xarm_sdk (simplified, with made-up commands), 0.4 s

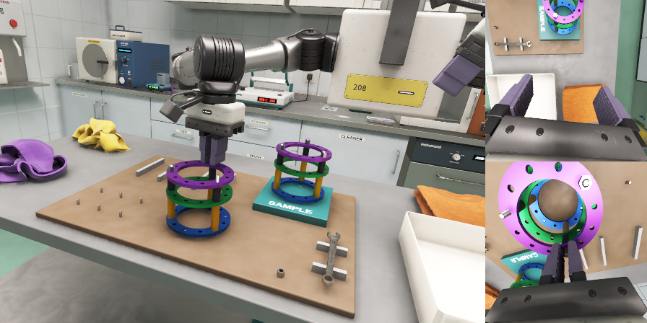R 560 -308 128, 0 0 -100, -14 -99 0, 11. L 435 65 295, -7 -45 -89, -98 19 -1, 94. Camera 1055 -87 317, -89 -29 -34, -34 94 8
right.set_servo_cartesian([560.1, -308.3, 128.3, -179.9, -0.1, -8.2])
right.set_gripper_position(95)
left.set_servo_cartesian([434.9, 64.5, 295.5, -179.0, -26.8, -101.1])
left.set_gripper_position(850)

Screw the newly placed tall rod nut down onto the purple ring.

right.set_servo_cartesian([559.7, -308.1, 128.3, -180.0, -0.1, -8.8])
right.set_gripper_position(202)
